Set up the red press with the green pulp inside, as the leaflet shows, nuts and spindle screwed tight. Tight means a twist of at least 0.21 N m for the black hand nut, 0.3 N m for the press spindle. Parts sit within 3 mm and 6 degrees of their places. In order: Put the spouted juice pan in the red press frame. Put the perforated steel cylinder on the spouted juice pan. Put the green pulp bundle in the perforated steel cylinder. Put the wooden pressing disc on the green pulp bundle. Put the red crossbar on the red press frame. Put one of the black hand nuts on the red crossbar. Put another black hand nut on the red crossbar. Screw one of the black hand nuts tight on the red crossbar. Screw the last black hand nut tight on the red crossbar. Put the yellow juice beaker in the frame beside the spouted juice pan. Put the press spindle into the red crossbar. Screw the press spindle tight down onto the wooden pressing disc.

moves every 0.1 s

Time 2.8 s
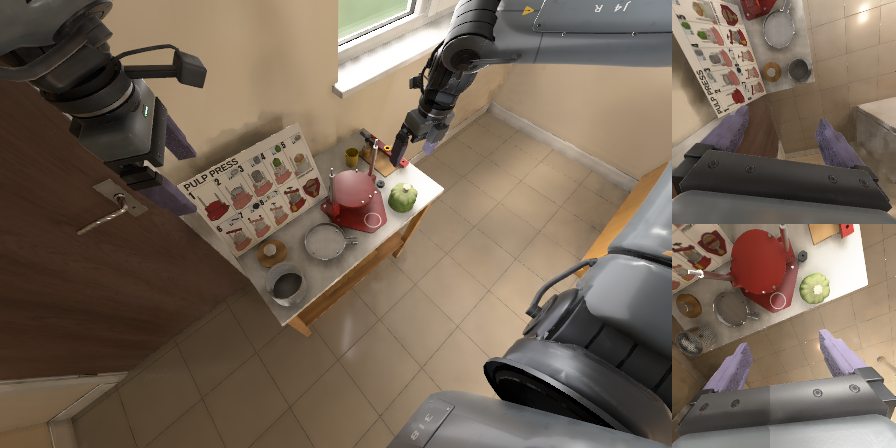C560 R549614365493600502589505546094e608525314 L445572310503600506526505403094e449508228 E460561

hold
B501498500
B502492500
B503483500
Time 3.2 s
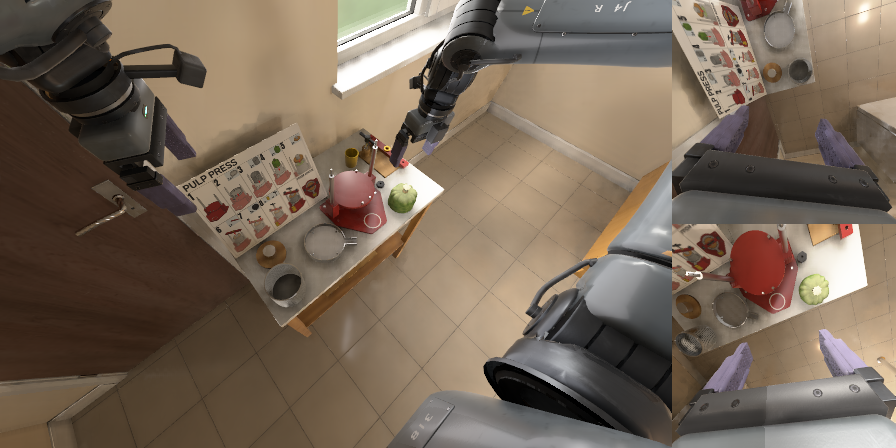C560 R549615365493600502589505546094e607525314 L445571310503600506526505403094e449508227 E460561

B505474500
B507466500
B509460500
B511454500
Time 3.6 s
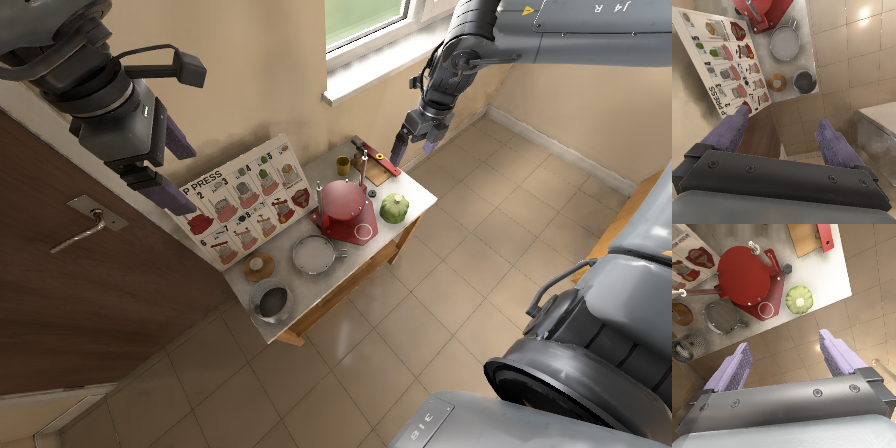C560 R549615365493600502589505546094e606525312 L445572310503600506526505403094e448508226 E460561

B512448500
B512442500
B513439500
B514436500
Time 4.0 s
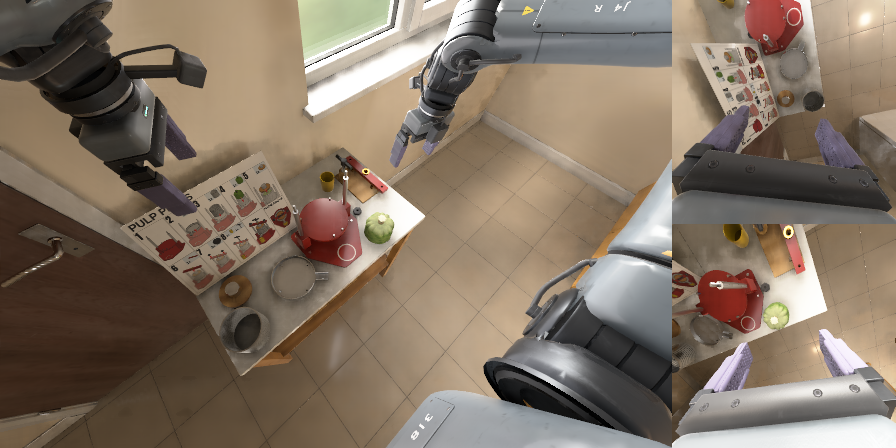C560 R549614365493600502589505546094e605525311 L445572310503600506526505403094e447508225 E460561

B514434499
B514433499
B515434500
B515435500
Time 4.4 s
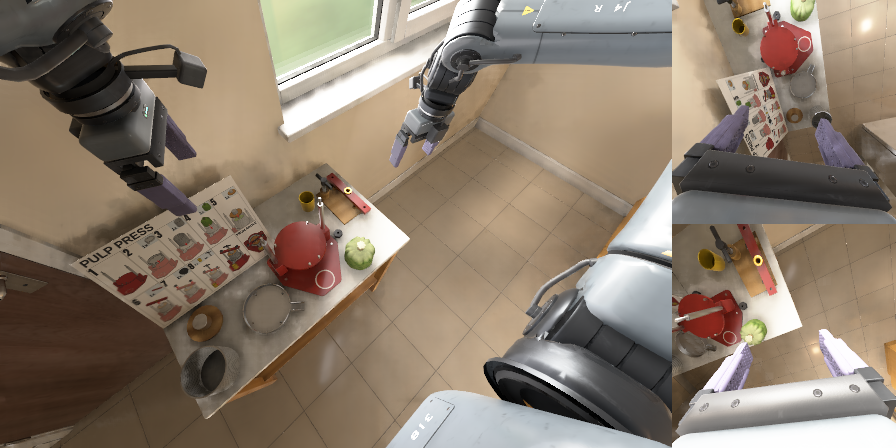C560 R549614365493600502589505546094e605525311 L445572310503600506526505403094e447508225 E460561

B514438500
B512441500
B511446500
B511451500
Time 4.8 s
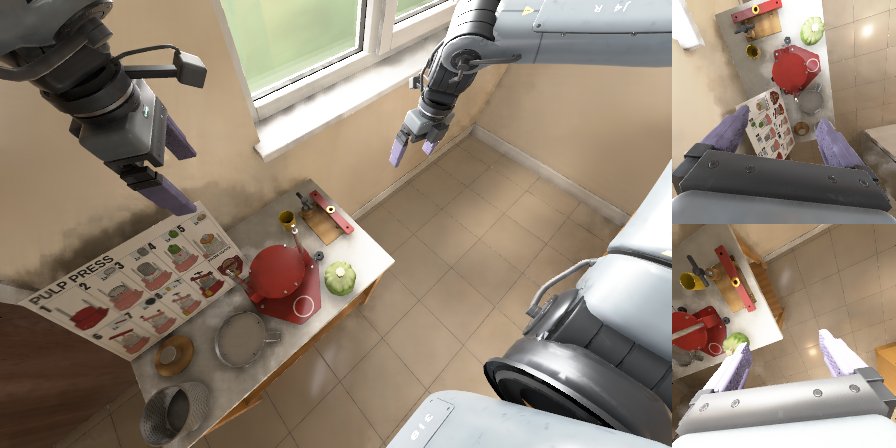C560 R549614365493600502589505546094e606525312 L445572310503600506526505403094e447508226 E460561

B510457500
B508463500
B506470500
B505478500
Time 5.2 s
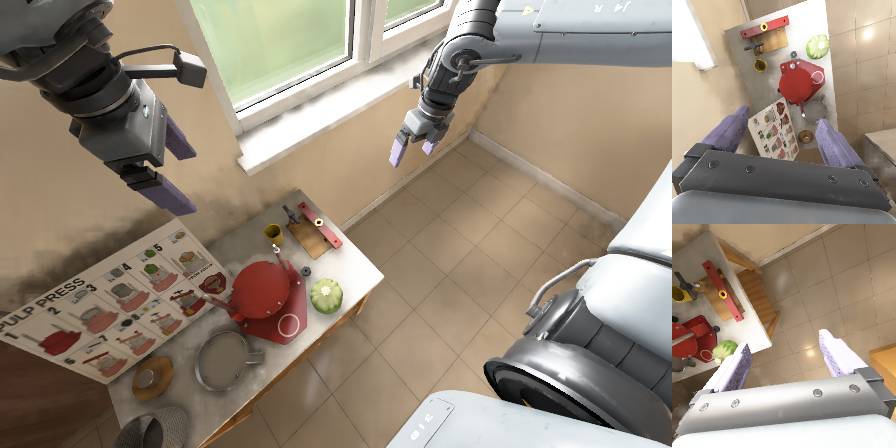C560 R549614365493600502589505546094e607525314 L445572310503600506526505403094e449508228 E460561

B503487500
hold
hold
hold
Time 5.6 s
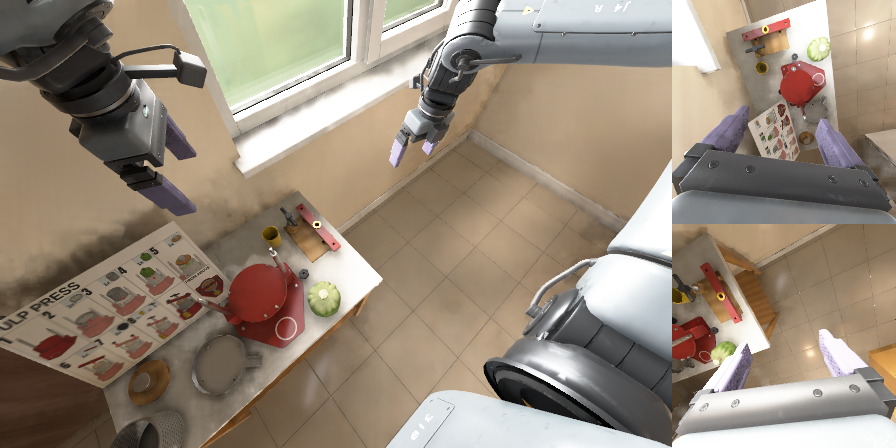C560 R549615365493600502589505546094e608525314 L445572310503600506526505403094e449508228 E460561

hold
hold
hold
L500507496500497499460
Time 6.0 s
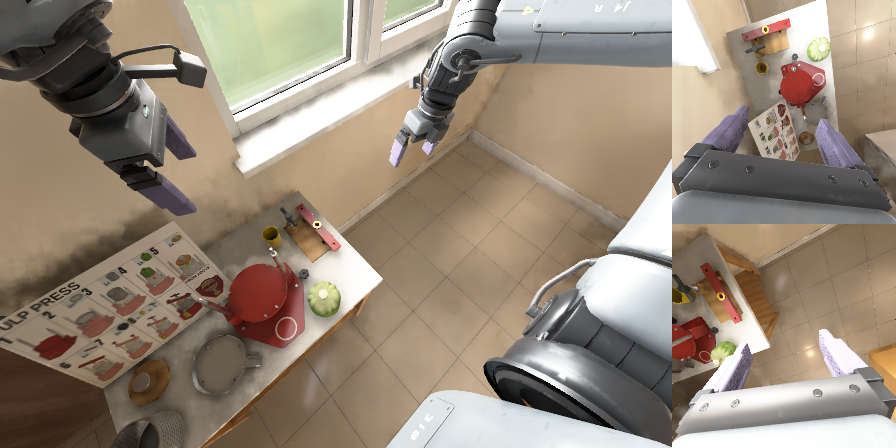C560 R549614365493600502589505546094e608525314 L445572310503600506526505404094e449508228 E460561

L500515492501493497460
L500523487502488495460e462505483
L501528484502485494500e456509479
L502531482503484493460e453516479
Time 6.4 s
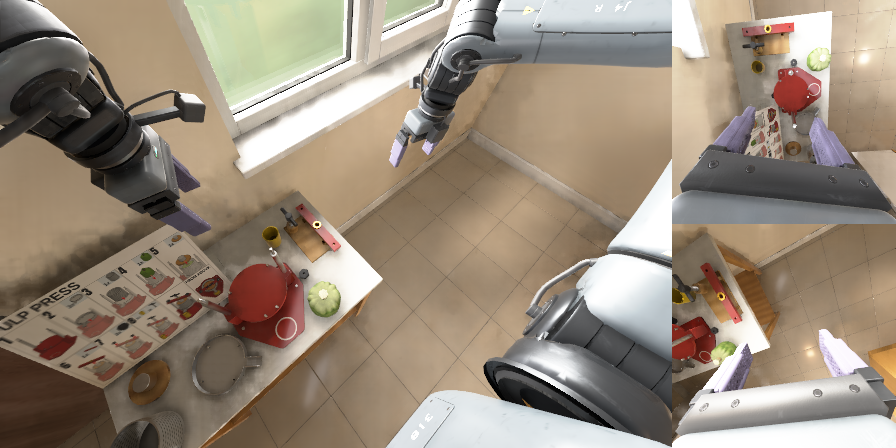C560 R549614365493600502589505546094e608525314 L446583304509599510545504411070e434511221 E460561

R500501499500499500466 L501532483503484493460
R498506495502497501500 L500532483503484493460
R495512490504493502500 L501531483504484493500
R493518484505489503500 L501532482504484494500
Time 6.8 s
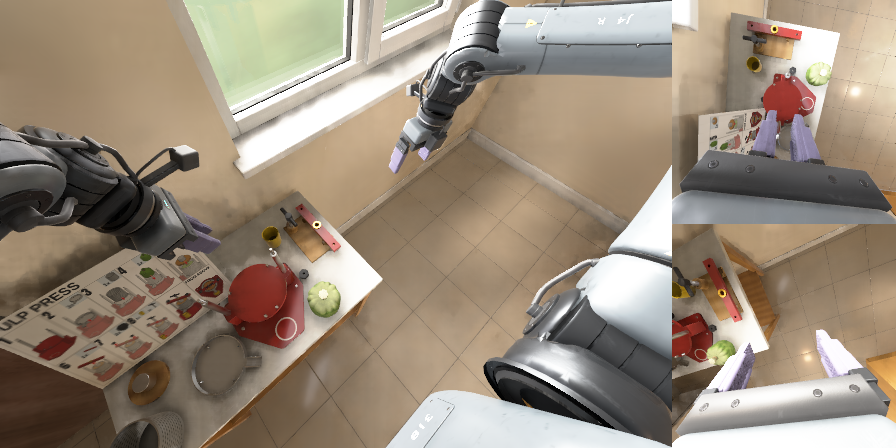C560 R548618362491599506585505553080e610526314 L446597296516597519566504425022e415521212 E460561

R490521481507486504500 L500532483505484495500
R489522480507484505500 L499532483505484495500
R488521479507484505500 L499533483505484495500
R486520479507484506500 L499533483505484495500
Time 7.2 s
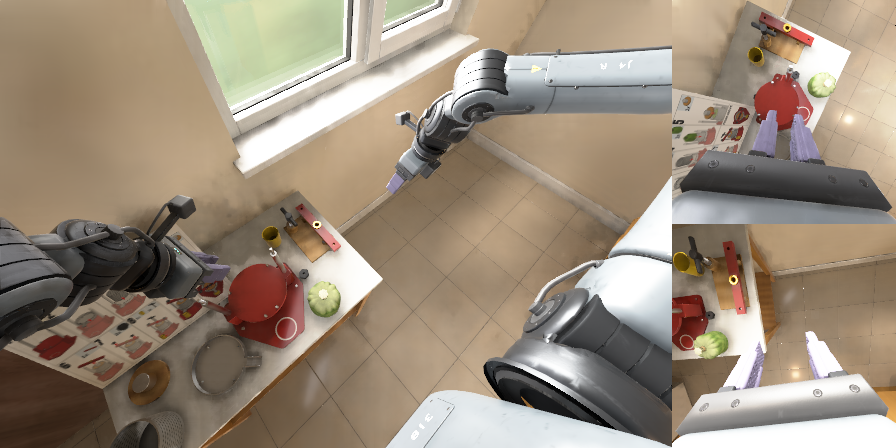C560 R543628352481597513569504572060e618535313 L446612288517594530583503444022e403532202 E460561

R486519479506484506500 L499532483506484496500e483522480
R485519478505484506500 L498532483506484496500e485521480
R483518477505484507500 L498532483506484496500e486523481
R482517476505484508500 L497533483506484497500e488524483
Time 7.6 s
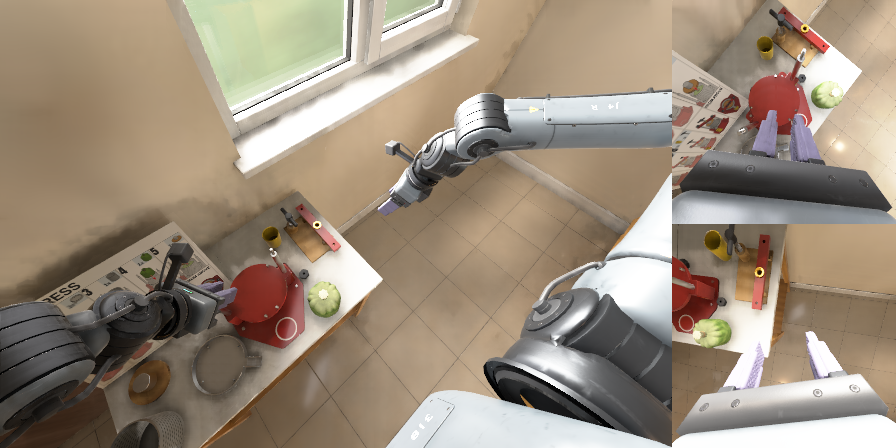C560 R535636342467593515549503587060e625545312 L445627281513589543594502467022e395543193 E460561

R481517476505484508500 L497533483507484498500e490523484
R480517475504485508500 L497533484507484498500
R479516473503485508500 L496533483507484498500
R478515473503484508500 L496533483507484499500
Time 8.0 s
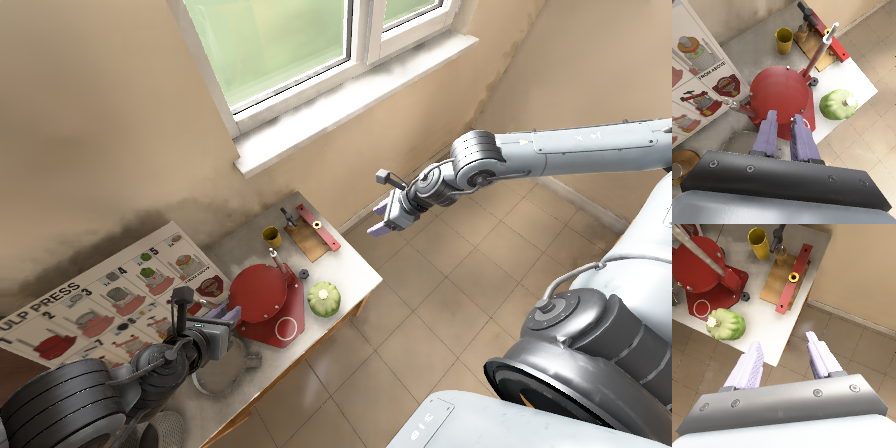C560 R526643331453588511526502597060e627553312 L443642273504584554600501492022e391554187 E460561

R477516471502484509500 L496533483507484500500
R476515470502484509500 L496533483507484500500
R475515469501484509500 L495533483507484500500
R473515467500484509500 L495533483508484501500e499535485
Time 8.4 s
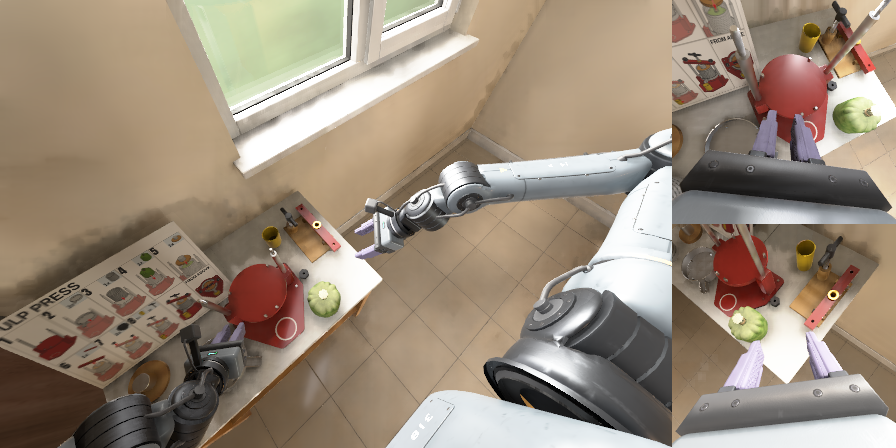C560 R515650317440580499501502600060e628567313 L441656266489578562599500517022e389569182 E460561

R474514467500485508500 L495531483508484501500
R479510473500488507500 L495525486506487501500e503532483
R484507479500491505500 L496519490504490502500e503527488
R486506483500492504500 L497516493504492501500e504523495
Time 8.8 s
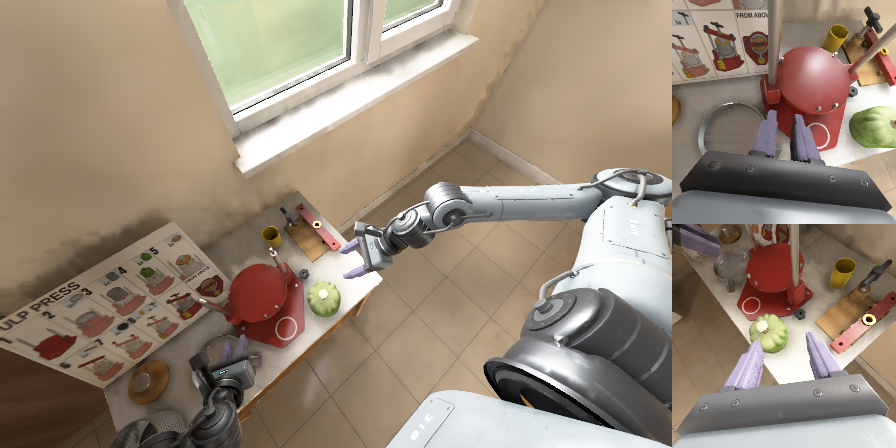C560 R506655305434574488483500599060e626587312 L440667260475572565594500535022e390583175 E460561

R486507483499492504500 L497516492504493501500e505522504
R486506482499493504500 L496515492504492502500e506522514
R487505483499493504500 L495515493504492502500e509526523
R488506484499493504500 L496515494504492502500e512530526
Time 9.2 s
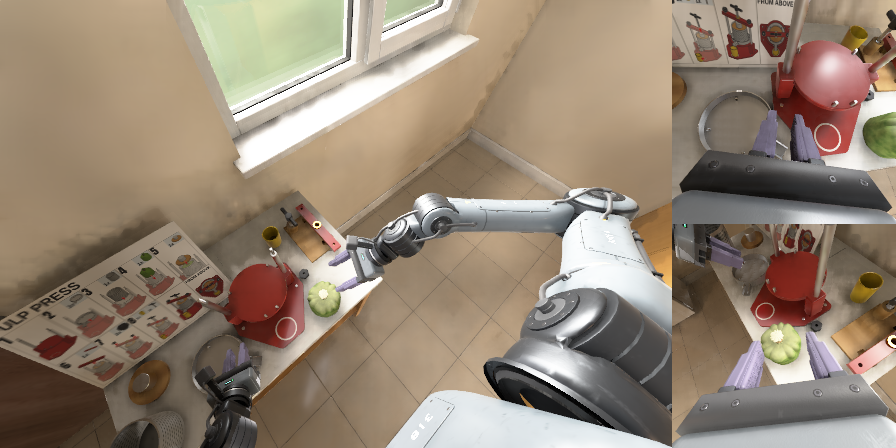C560 R500658298431570479472500596060e623598310 L438675255467569564589500546022e393594180 E460561

R489505484499494504500 L496514494504493502500e514531523
R490504487499495503500 L496512495503494502500e514528516
R493503491500496502500 L497509497502495502500e512522510
R496501496
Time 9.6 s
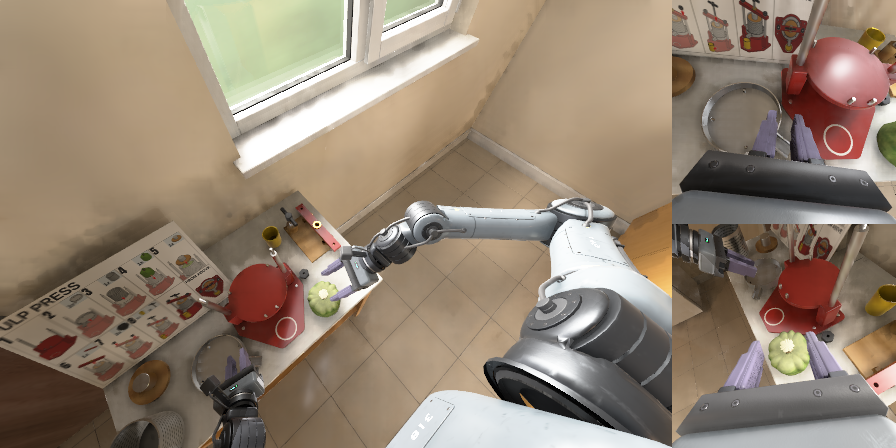C560 R497659293430567474465500594060e620605309 L437680253460566563584500553022e399605186 E460561

R499500499
hold
hold
L500500500
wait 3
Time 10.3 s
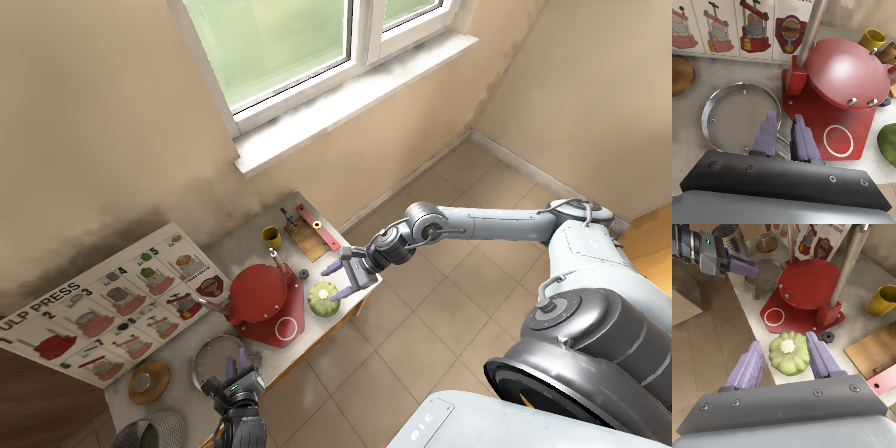C560 R496659292430567474465500594060e619606309 L437680253460566563584500554022e399606187 E460561

E513501
E540504
E574508
E603511
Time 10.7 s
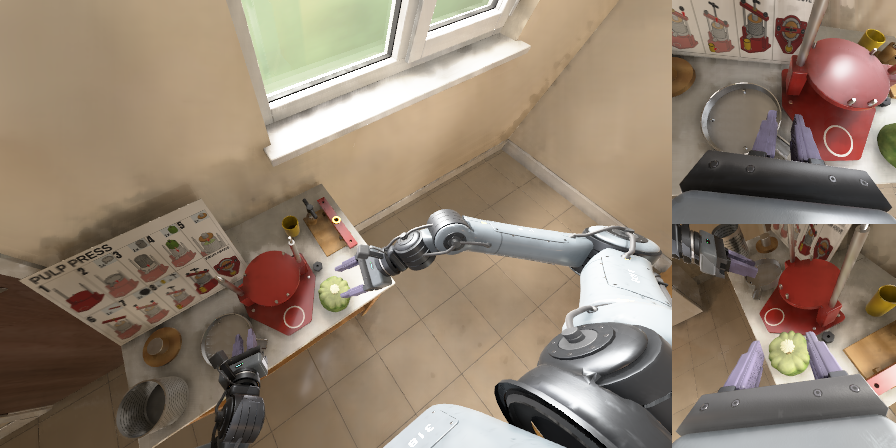C562 R508659293427567489485500599060e632605284 L442679266473566570593500536022e392606209 E471562

E619513
E618513
E600511
E568508
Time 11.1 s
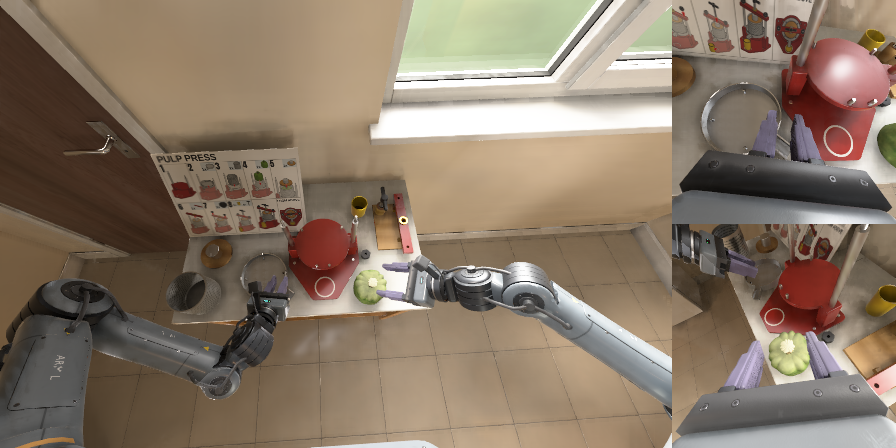C565 R534658284430567525533500594060e639605219 L463678291509566575599500487022e392605264 E499565

hold
hold
hold
hold
hold
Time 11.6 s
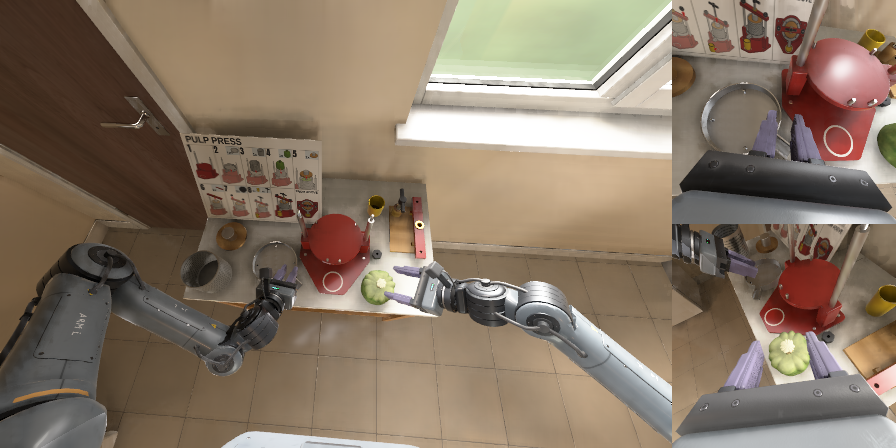C565 R538658281432567530540500591060e637604207 L467678295515566574598500479022e394605274 E504566

hold
hold
L501504503
L501510507e493502493
L502518513e487507485
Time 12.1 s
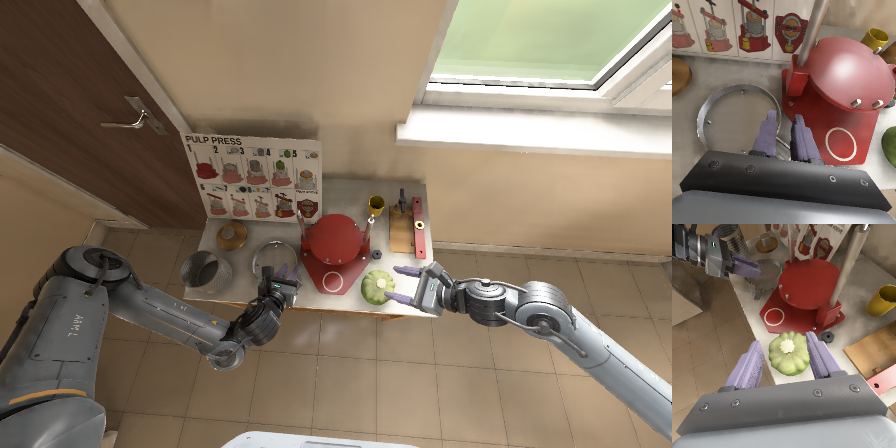C565 R538658282432567530540500591060e637604207 L468681297515566574598500480022e393605273 E504566

L502526516500499499500e486511481
L501528514e490515480
L501526509e493517481
L501521505e497515485
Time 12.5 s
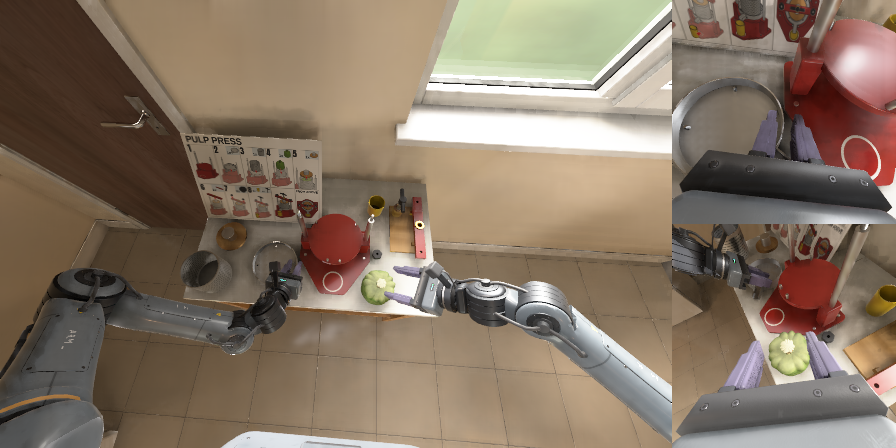C565 R538658281432567530540500591060e637604207 L468693303515565574598500481022e389612264 E504566

L500514503e499510490
L500506501
L500502500
hold
L500500500500500500477
hold
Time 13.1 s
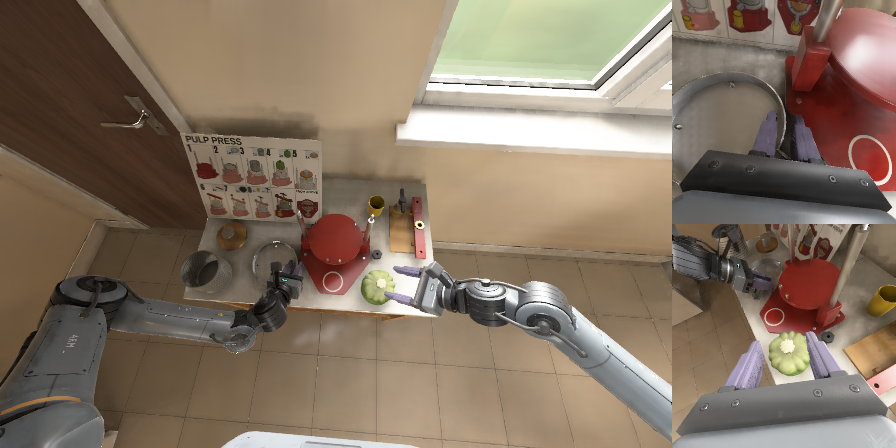C565 R538658281432567530540500591060e637604207 L468696303515565574598500480022e389614262 E504566

hold
hold
hold
hold
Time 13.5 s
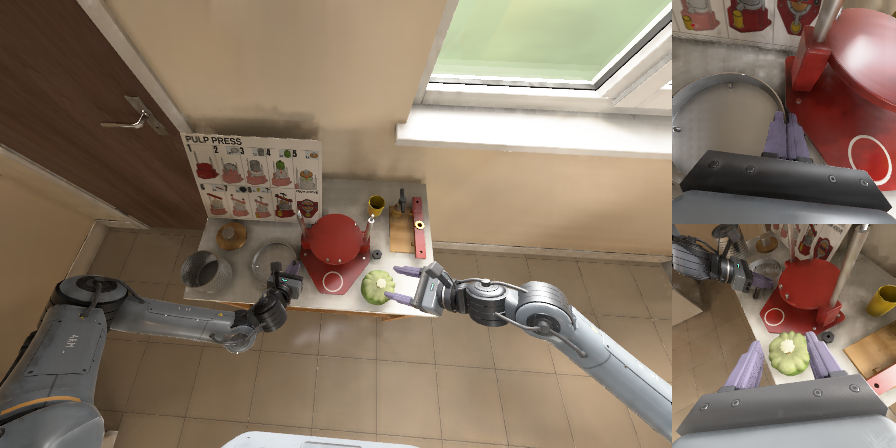C565 R538658281432567530540500591060e637604207 L469696303515565574598499480005e389614262 E504566

hold
hold
L500493500
L500484499
L504471496500501501500
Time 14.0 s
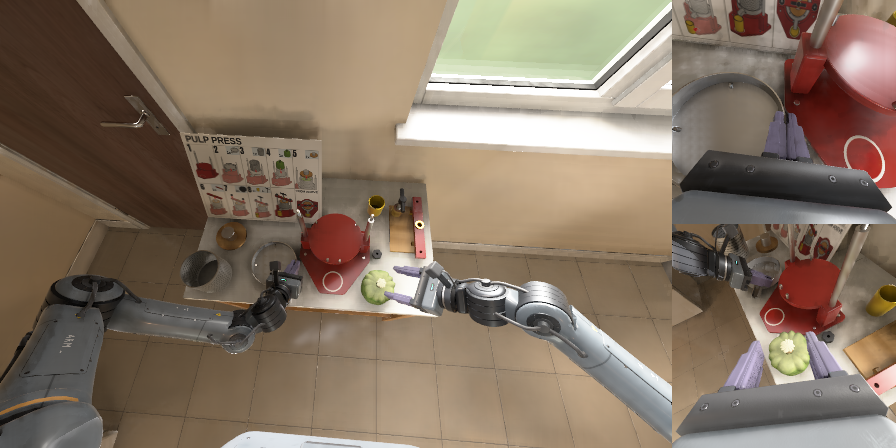C565 R538658281432567530540500591060e637604208 L469693303515565574598499480005e387613262 E504566

L509461490500503501500
L517460483500505500500e501501500
L524464478500508500500e508511498
L530470475501511500500e512517496
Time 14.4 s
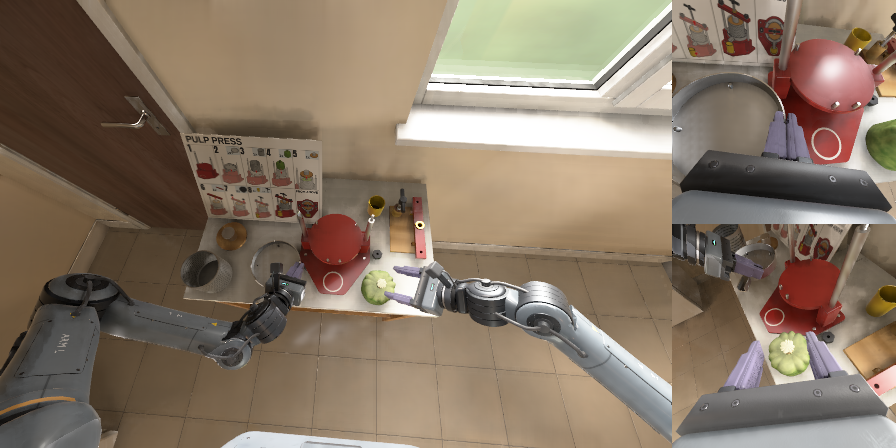C565 R537658281432567530540500591060e637604208 L476676295521566572596499472005e388613262 E504566

L534474475501513500500e514516499
L535479478501515500500
L534484483501517500500
L532489488501517500500
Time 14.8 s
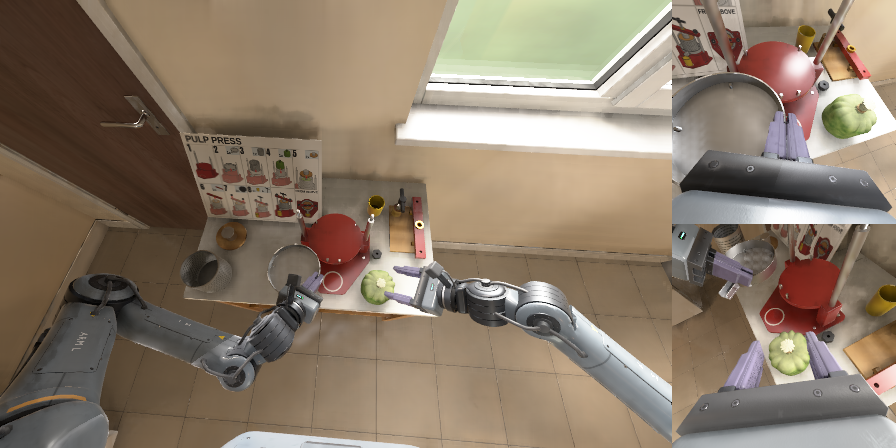C565 R538658281432567530540500591060e637604208 L491666286537565566587499451005e392616264 E504566

L529492492500517500500
L526495496500517500500
L523498501500517500500
L520502508500517501500
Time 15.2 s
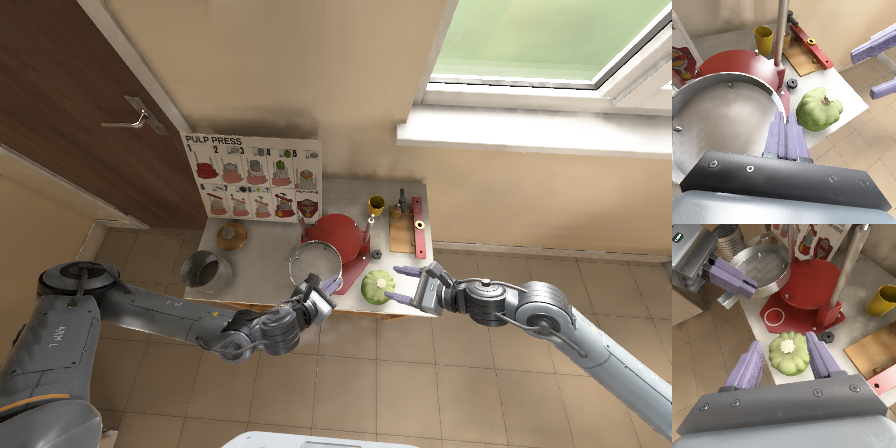C565 R537658281432567530540500591060e637604208 L504664284553564555572499431005e389608268 E504566

L518504515499517501500
L514506526499516501500
L511508534500515501500
L506508536500512501500
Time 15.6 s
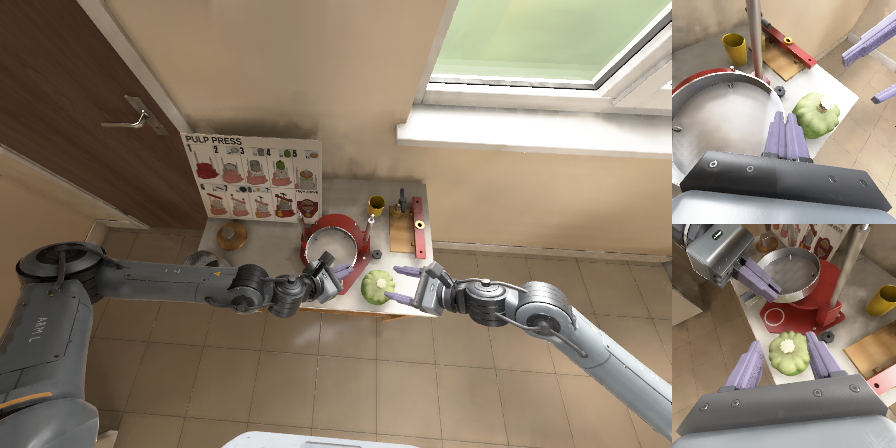C565 R537658281432567530541500591060e637604207 L511667294565565539552499415005e390600274 E504566

L502507534500508501500e506487511
L499505525500504501500e505491508
L498503515500502500500e501496503
L499501508
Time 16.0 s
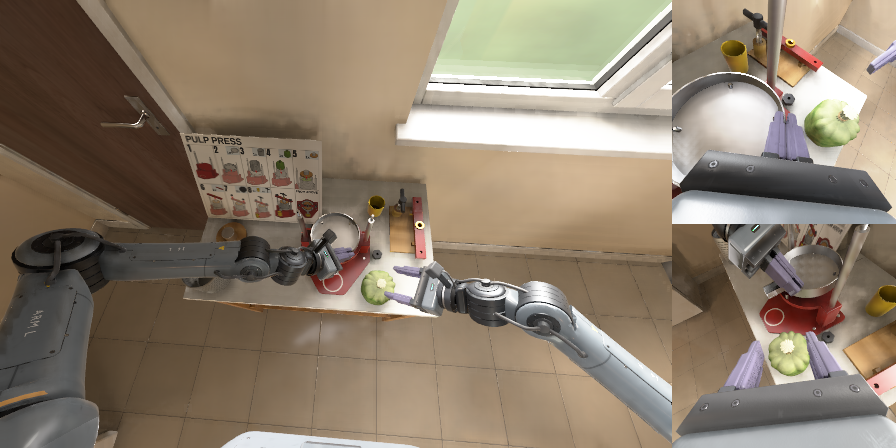C565 R538658281432567530541500591060e637604207 L512669305568565533545499410005e392596277 E504566

hold
L500499500501500501500
L499500500
hold
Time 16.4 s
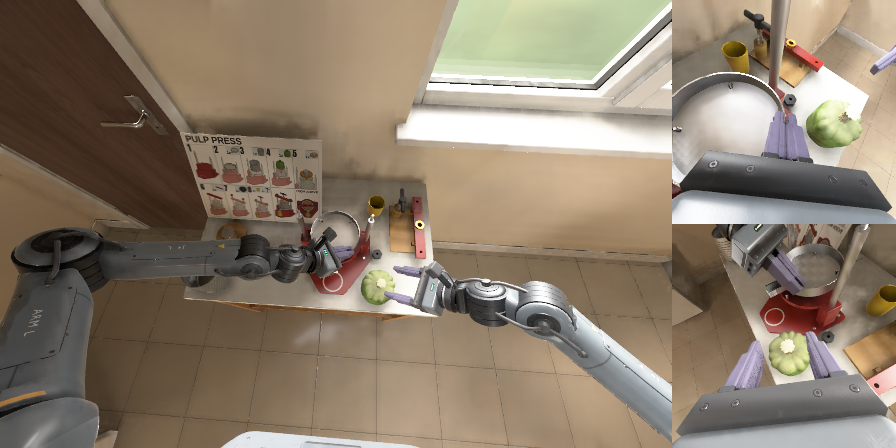C565 R538658281432567530540500591060e637604208 L512669305568565533544499410005e392596277 E504566

hold
L500499500
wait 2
L500501500501501500500
L500502501501502500500
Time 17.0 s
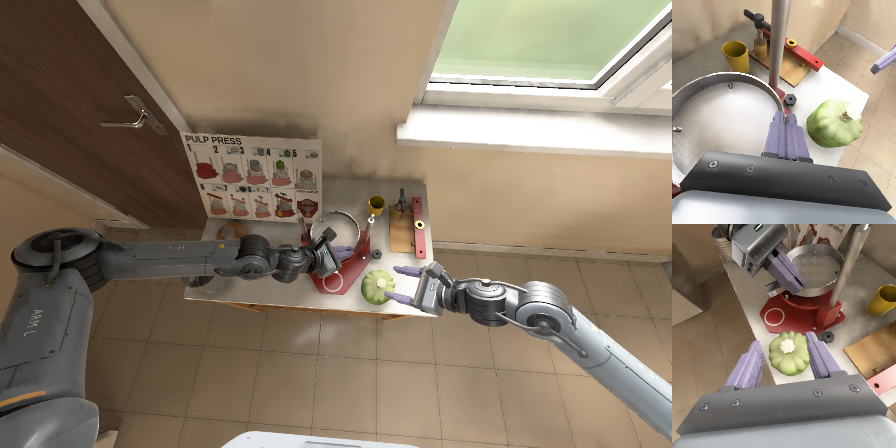C565 R538658281432567530540500591060e637604208 L511669305568565533544500410005e392596277 E504566

L500504501501502501500
L500505500
L500507500
L500509500
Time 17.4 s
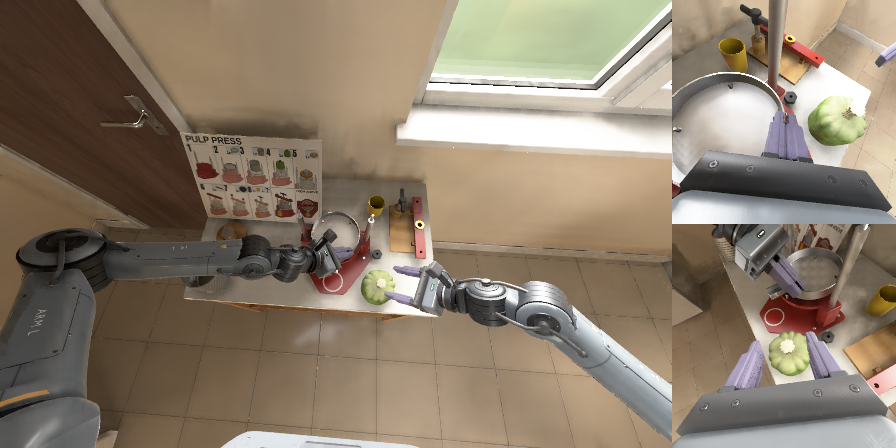C565 R538658281432567530540500591060e637604207 L512671305568566532542500409005e393597277 E504566

L500508500
L499506501
hold
L500500500
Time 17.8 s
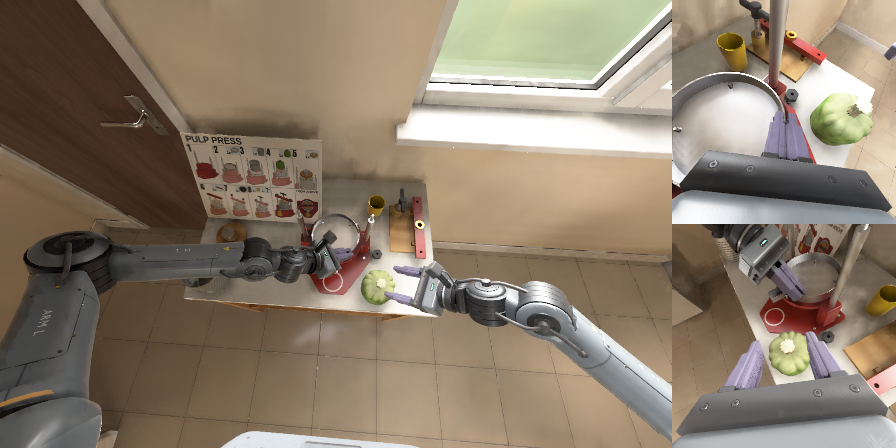C565 R538658281432567530540500591060e637604208 L511675306568566532542500409005e394598277 E504566

hold
hold
L500501500500500500514
L500501500500500500513
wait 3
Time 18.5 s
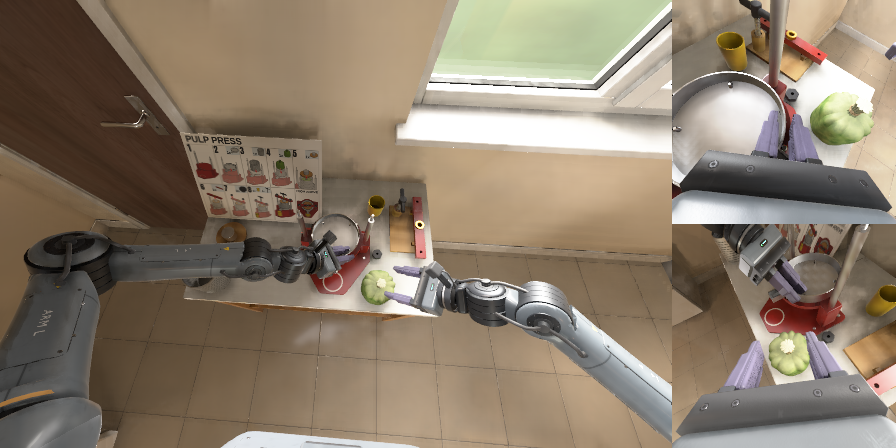C565 R538658281432567530540500591060e637604208 L511675306568566532542500409018e394598277 E504566

hold
L500496500
L500489500
L499484500500500500510
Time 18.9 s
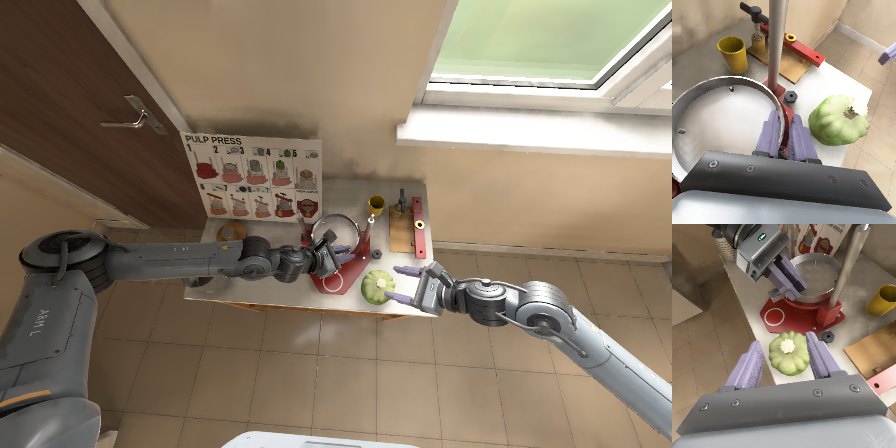C565 R538658281432567530540500591060e637604208 L511672305568566532542500409018e393597277 E504566

L496482499500499500500
L488482497500498500500
L473486493500496500500
L459490490500493500500
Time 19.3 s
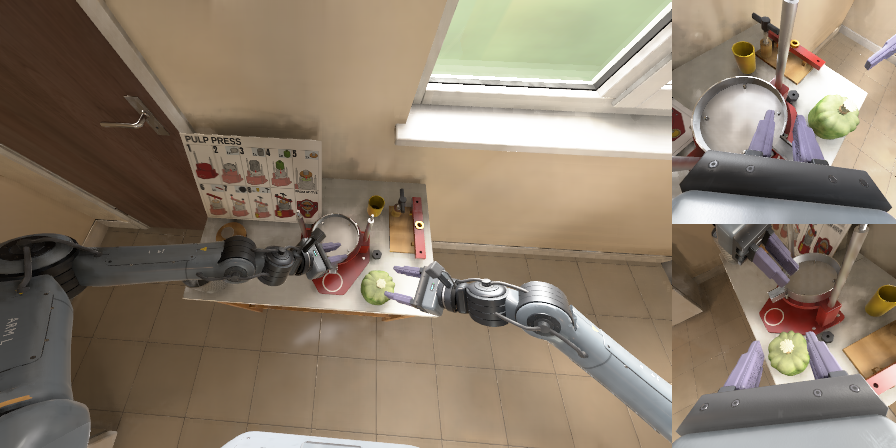C565 R538658282432567530540500591060e637604207 L503665303567565536547500412028e386593273 E504566

L452492487499493500500e462485469
L451494487500493500500e463484465
L451495489500492500500
L449497489500492500500
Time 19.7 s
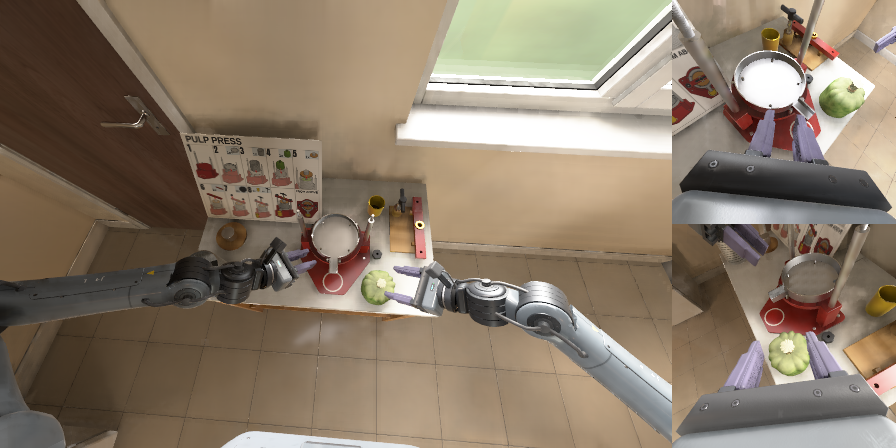C565 R538658281432567530540500591060e637604207 L480662298562566543557500418028e369587257 E504566

L449498489500492500500
L449498488500492500500
L449498489500492501500
L449499489499492501500
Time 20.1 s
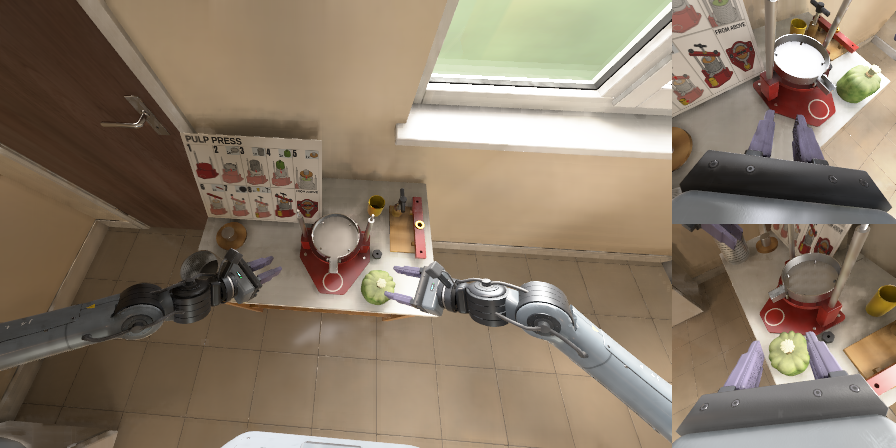C565 R538658281432567530540500591060e637604208 L457661293555566550567500426028e357579235 E504566

L449499490500492500500
L449500490500493500500
L449500489500493500500
L449500490500492500500e497479457
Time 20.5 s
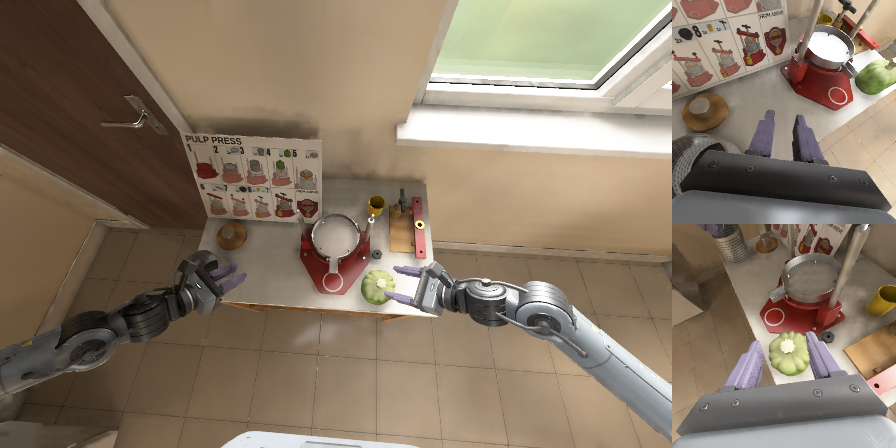C565 R538658281432567530540500591060e637604207 L434661288549567556575500434028e353568214 E504566

L449500490500492500500e501480459
L452500491500493500500e503481466
L458501492499494500500e504486473
L467501494499495500500
